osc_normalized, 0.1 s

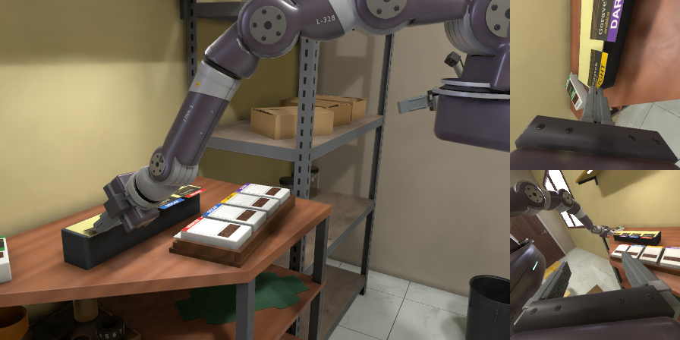R 281 -19 328, 22 96 -14, 95 -25 -21, 94. L 539 606 101, 69 33 -64, -61 -19 -76, 0. Camera -241 851 439, 75 -60 -28, -61 -79 3

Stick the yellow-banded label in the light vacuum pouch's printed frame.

[-0.003, 0.000, 0.001, 0.000, 0.000, 0.000, -1.00, -0.033, -0.086, 0.049, -0.037, -0.012, 0.015, 0.99]
